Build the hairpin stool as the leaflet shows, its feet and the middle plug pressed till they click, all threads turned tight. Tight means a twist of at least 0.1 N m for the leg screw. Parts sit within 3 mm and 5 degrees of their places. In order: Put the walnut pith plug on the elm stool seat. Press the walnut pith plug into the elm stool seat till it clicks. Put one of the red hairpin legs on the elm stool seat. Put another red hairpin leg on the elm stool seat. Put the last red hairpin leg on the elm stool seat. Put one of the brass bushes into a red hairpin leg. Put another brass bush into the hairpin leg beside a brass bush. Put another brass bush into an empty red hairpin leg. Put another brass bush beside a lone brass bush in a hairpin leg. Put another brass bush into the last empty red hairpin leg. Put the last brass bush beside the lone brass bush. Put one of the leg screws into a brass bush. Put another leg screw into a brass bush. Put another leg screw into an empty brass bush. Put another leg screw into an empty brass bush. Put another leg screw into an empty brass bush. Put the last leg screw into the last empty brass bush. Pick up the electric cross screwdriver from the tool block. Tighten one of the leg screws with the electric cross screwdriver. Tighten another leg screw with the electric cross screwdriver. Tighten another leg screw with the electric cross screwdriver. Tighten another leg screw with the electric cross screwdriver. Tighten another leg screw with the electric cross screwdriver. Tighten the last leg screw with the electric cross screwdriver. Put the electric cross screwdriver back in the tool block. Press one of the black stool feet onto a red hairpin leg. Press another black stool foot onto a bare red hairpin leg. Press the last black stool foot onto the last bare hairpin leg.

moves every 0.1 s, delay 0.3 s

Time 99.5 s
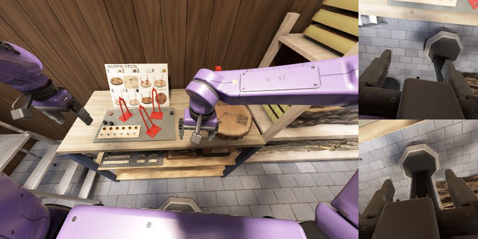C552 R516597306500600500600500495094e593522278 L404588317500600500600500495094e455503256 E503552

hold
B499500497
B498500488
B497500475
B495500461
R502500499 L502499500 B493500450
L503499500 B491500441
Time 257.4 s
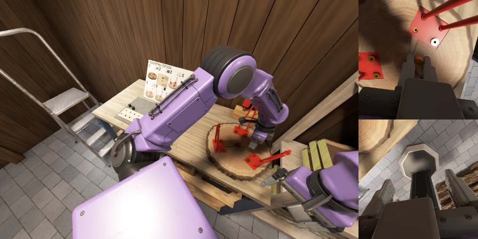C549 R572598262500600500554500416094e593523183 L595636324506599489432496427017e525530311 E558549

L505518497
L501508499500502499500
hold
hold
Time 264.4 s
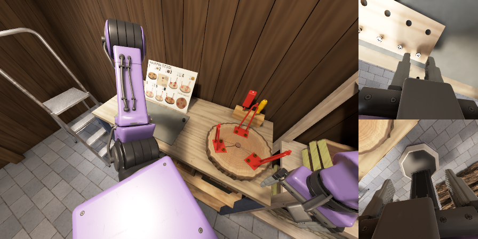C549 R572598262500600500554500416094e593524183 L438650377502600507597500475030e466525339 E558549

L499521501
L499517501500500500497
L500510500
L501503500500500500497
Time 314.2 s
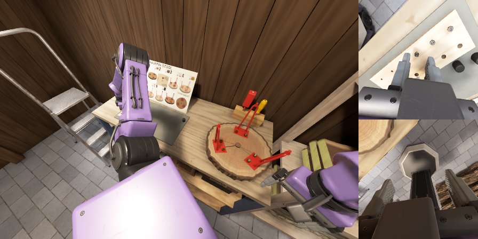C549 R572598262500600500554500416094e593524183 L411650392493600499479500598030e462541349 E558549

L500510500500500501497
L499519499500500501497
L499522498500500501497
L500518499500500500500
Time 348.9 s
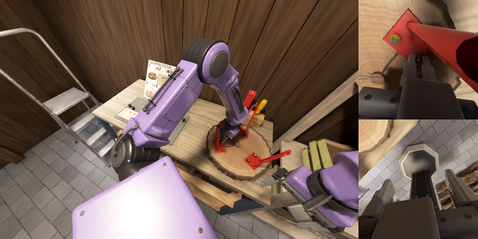C549 R572598262500600500554500416094e593524183 L562650342494600496440500580025e517530324 E558549

L497474500500498500500
L493454503500495500500
L487438507501490500500
L480431510501486500500
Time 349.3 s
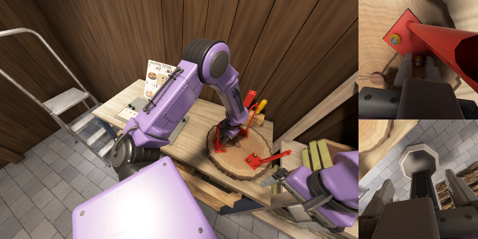C549 R572598262500600500554500416094e593523183 L562650342494600496440499580025e516530324 E558549

L475428513501482500500e457463479
L471431517501478501500
L467437525501472501500
L462449532502466501500
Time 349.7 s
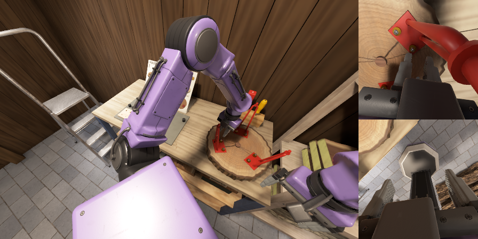C549 R572598262500600500554500416094e593524183 L558631344495600497432499574025e505518320 E558549

L458464538502462501500
L454477541502460502540
L451485542502460502540e490495494
L449489542502459501527e492496495
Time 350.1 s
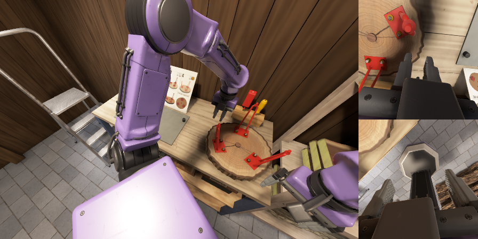C549 R572598262500600500554500416094e593523183 L547609351496600497413498549025e491508313 E558549

L445491540502459501500
L442492537502459501500e497498495
L439492533502460501500e508498492
L437492530502460501500e520500489
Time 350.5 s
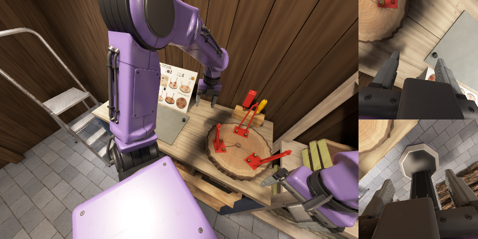C549 R572598262500600500554500416094e593523183 L528601367497600497400497496066e485506310 E558549

L437491527502460501500e526503492
L436491523502460501500e529507497
L436491519502460501500e522507502
L437491516502460501500e510505507
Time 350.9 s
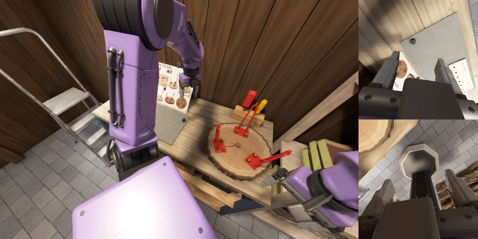C549 R572598262500600500554500416094e593524183 L506599379498600497414497448066e489506308 E558549

L438492513502460500500e499503511
L439493511502460500500e493503513
L440493510501460500500e491504516
L442493513501460501500
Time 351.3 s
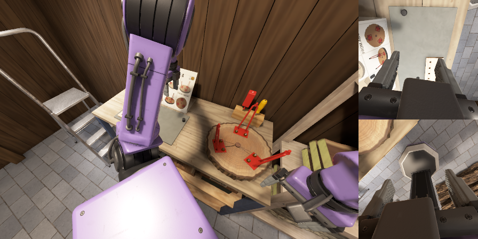C549 R572598262500600500554500416094e592523183 L486596385498600498444498417066e493507309 E558549

L444494517501460501500
L447495520501462500500
L451497521501465500500
L458498519500470500500
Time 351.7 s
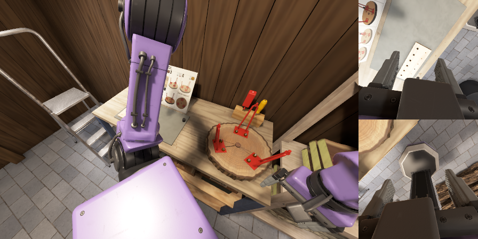C549 R572598262500600500554500416094e593524183 L463593389500600499497499400066e489509317 E558549

L467499515500477500500
L479499510500485500500
L490499505501492500500e499505507
Le503503503
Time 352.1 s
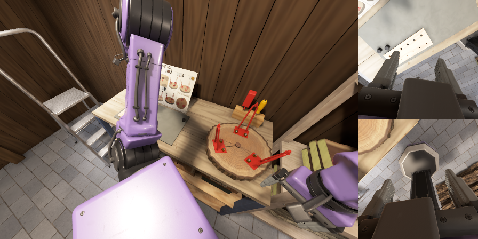C549 R572598262500600500554500416094e593524183 L448592395500600500534500406066e484512324 E558549

hold
hold
hold
B501500497
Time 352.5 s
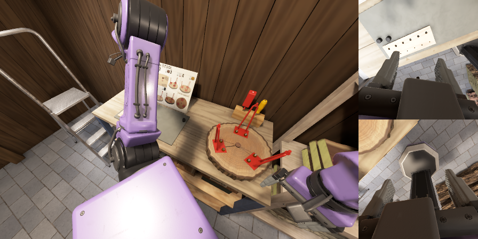C549 R572598262500600500554500416094e593524183 L442592398501600500547500412066e482515327 E558549

B502500488
B505500474
L503500500 B508500459
R503501499 B510500447
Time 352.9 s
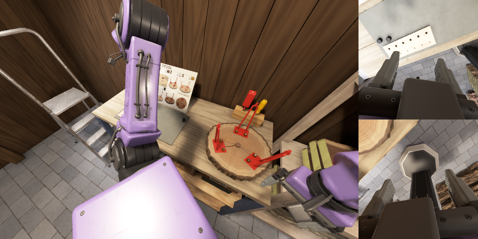C549 R572598262500600500554500416094e593523183 L442592398500600500547500412066e482515327 E558549

R503501499 B512499438
L502499500500501501500 B514499430
B515499425
B515499423
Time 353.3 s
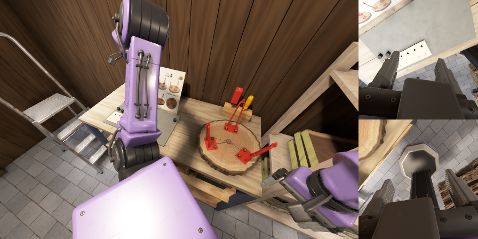C549 R572598262500600500554500416094e592524180 L442592398501600500547500412066e485515328 E558549

B514499423
L501500499 B514499426
B513499432
B512499440
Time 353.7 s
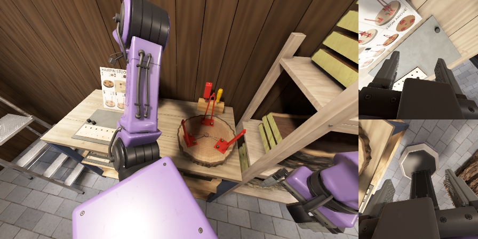C549 R572598261500600500554500416094e592524180 L442592398500600500546500411066e486515328 E558549

L499500500 B510499450
L498500500 B508499462
L497500499 B505500476
B502500489
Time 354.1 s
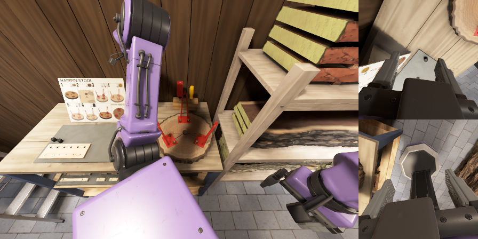C549 R572598262500600500554500416094e592524183 L443592398500600500546500411066e482515327 E558549

R498499500 L496500499500499499500
B500500498
B500500497
B501500494
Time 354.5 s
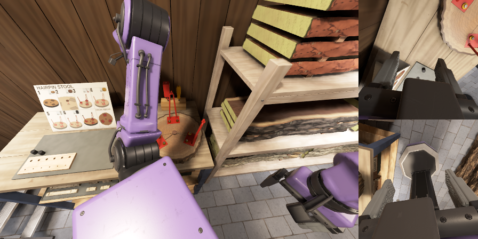C549 R572598262500600500554500416094e592524182 L442592398499600500546500411066e482515327 E558549

B502500493
B502500491
R500500500 B502500490
B502500489
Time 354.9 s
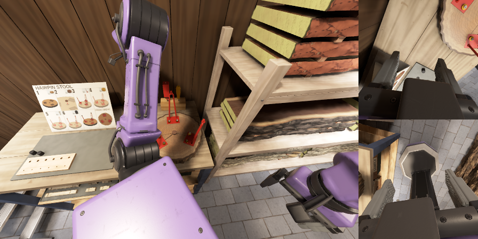C549 R572598262500600500554500416094e593524183 L442592398500600500547500412066e482515327 E558549

B502500488
B502500487
B503500485
B503500485
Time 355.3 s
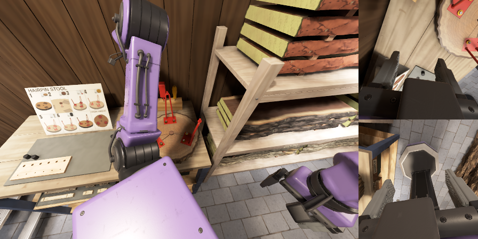C549 R572598262500600500554500416094e593523182 L442592398500600500547500412066e482515328 E558549

B503500484
B503500483
B504500482
B504500482
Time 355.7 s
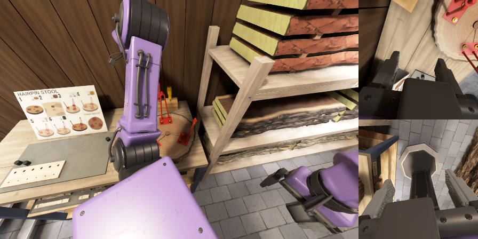C549 R572598262500600500554500416094e592523182 L442592398500600500547500412066e482515328 E558549

B503500482
B503500482
B504500482
B504500482
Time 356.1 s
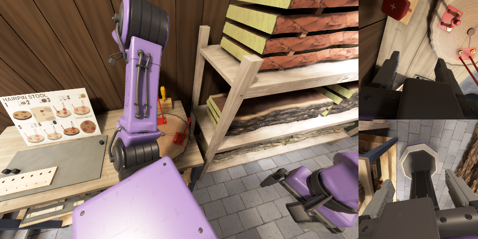C549 R572598262500600500554500416094e592523182 L442592398500600500547500412066e483515328 E558549

B503500482
B503500483
B503500483
B503500484
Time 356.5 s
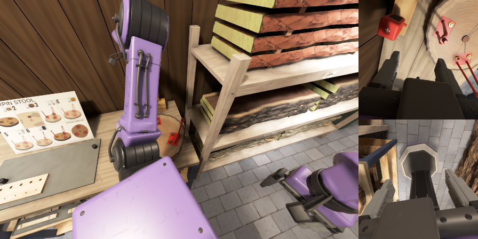C549 R572598262500600500554500416094e593523182 L442592398500600500547500412066e483515328 E558549

B503500484
B503500486
B503500487
B503500488
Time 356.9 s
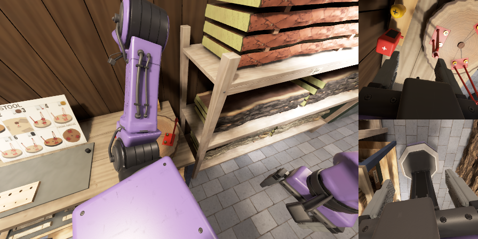C549 R572598262500600500554500416094e593524183 L442592398500600500547500412066e482515328 E558549

B502500488
B502500490
B501500492
B501500493
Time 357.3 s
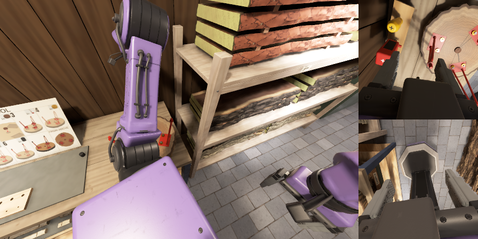C549 R572598262500600500554500416094e593524183 L442592398500600500547500412066e482515328 E558549

B501500494
hold
B501500498
hold
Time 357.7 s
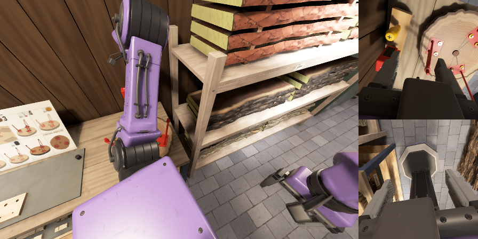C549 R572598262500600500554500416094e593524183 L442592398500600500547500412066e482515328 E558549

hold
hold
hold
hold
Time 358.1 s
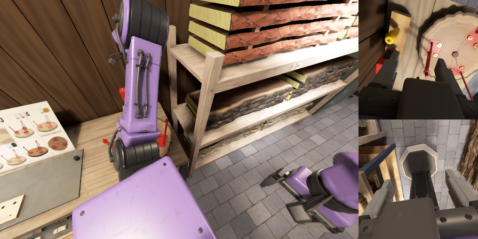C549 R572598262500600500554500416094e593524183 L442592398500600500547500412066e482515328 E558549

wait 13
L484498505500502500500
L466498511500505500500
L446502517500507500500e464517523
L437509520500509500500e462526529
L438516519500509500500e462530529
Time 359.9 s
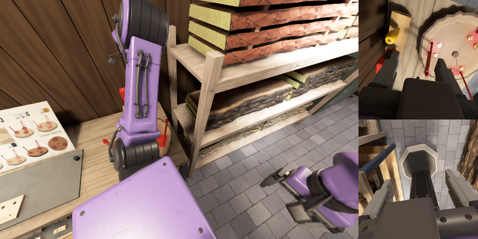C549 R572598262500600500554500416094e592523183 L441592399500600500546500411066e481515328 E558549

L448519516500508501500e468530526
L466522510e481526520
L482522505e493519514
L494516502
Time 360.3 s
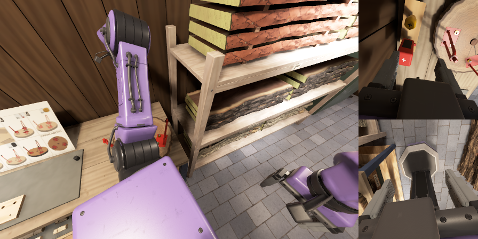C549 R572598262500600500554500416094e593524183 L421594405501600500537499407066e468522337 E558549

hold
L500502500
hold
hold
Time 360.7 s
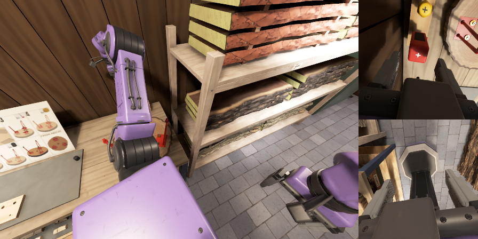C549 R572598262500600500554500416094e593523183 L412601407500600500534500406066e462530342 E558549

L499511499500500500494
L497522498
L497530497
L498530499
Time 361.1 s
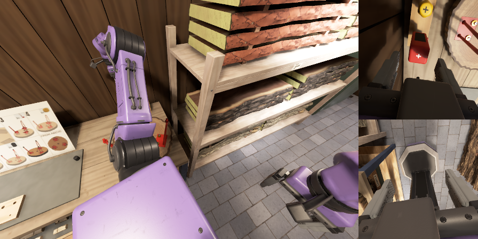C549 R572598262500600500554500416094e593523183 L412602407500600500534500406066e463530343 E558549

L499528500
L500526500
L501523500
L501521499
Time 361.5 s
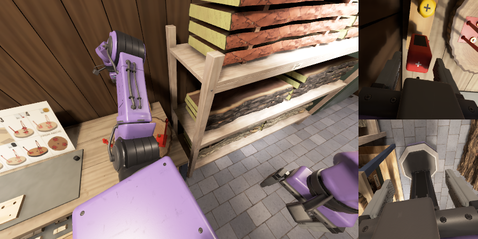C549 R572598262500600500554500416094e593523183 L411612407500600500534500406060e462532344 E558549

L500519500
L500516500e501507505
L500513500e501506504
L500509499e501504503
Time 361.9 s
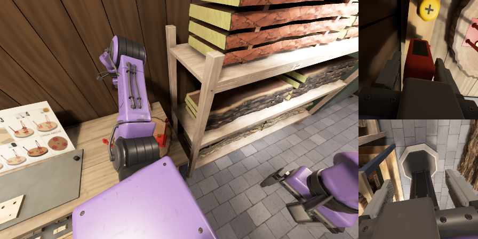C549 R572598262500600500554500416094e593523183 L411620407500600500534500406060e461536346 E558549

L500505500e500502500
Le500501500
hold
hold
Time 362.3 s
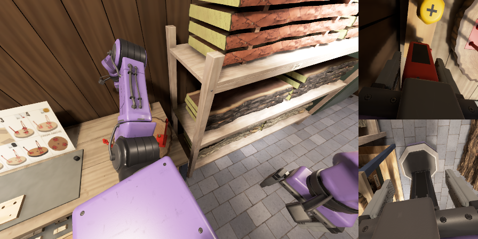C549 R572598262500600500554500416094e593524183 L411625407500600500534500406060e461538347 E558549

L500500499500500499460
L500500499500500499460
L500500499500500500460
L500500500500500500490
L500500500500500500490
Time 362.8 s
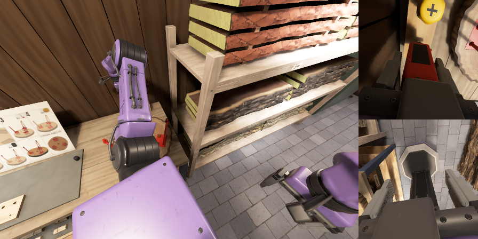C549 R572598262500600500554500416094e593524183 L411625407500600500534500406046e461538347 E558549

L500500500500500500490
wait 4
L500497500
L500494500
L500488500
L500481499
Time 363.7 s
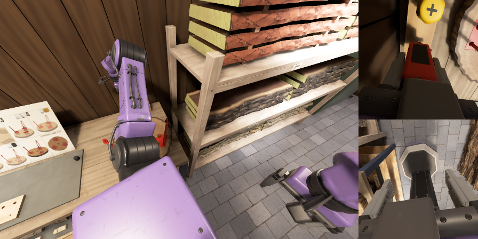C549 R572598262500600500554500416094e593524183 L411625407500600500534500406046e461538347 E558549

L501472499
L501466499
L500463499
L501463499
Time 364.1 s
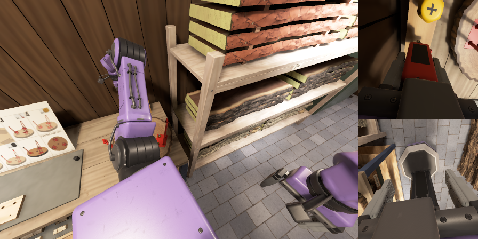C549 R572598262500600500554500416094e593523182 L411622407500600500534500406046e461537346 E558549

L504461498e507487492
L511459496500501500500
L523455492500502500500
L536451488500503500500
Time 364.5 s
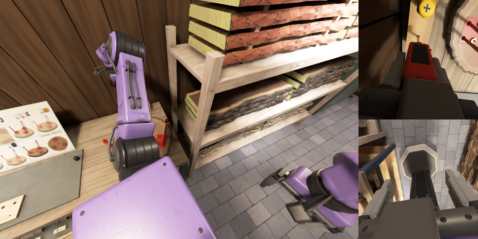C549 R572598262500600500554500416094e593523183 L411609407500600500534500406046e462531343 E558549

L545448485500504500500
L549448484500504500500
L551450483500504500500e534476470
L552452483500504500500e533479470
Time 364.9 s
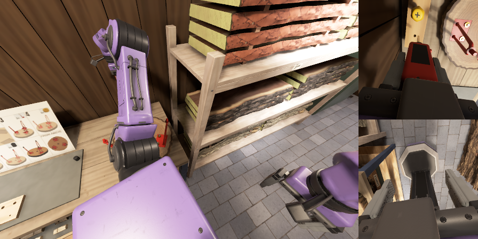C549 R572598262500600500554500416094e593523182 L418595405500600500532500405046e468525338 E558549

L553454483499504499500e531482469
L553456483499504499500
L550461483499504499500
L545467485500504500500
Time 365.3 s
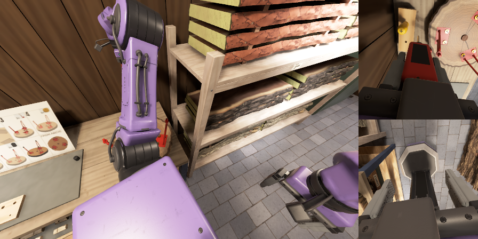C549 R572598262500600500554500416094e593523183 L437576399500600501527501404046e483513325 E558549

L536476488500503500500
L528485491
L517493495
L508497498500501499500
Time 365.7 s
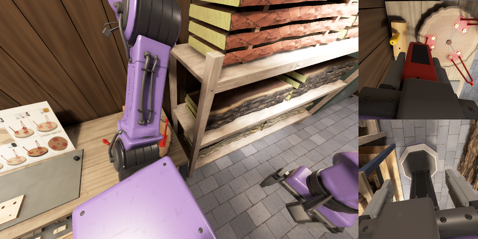C549 R572598262500600500554500416094e593523183 L454563394500600501522501403046e490509316 E558549

hold
hold
hold
B499500500
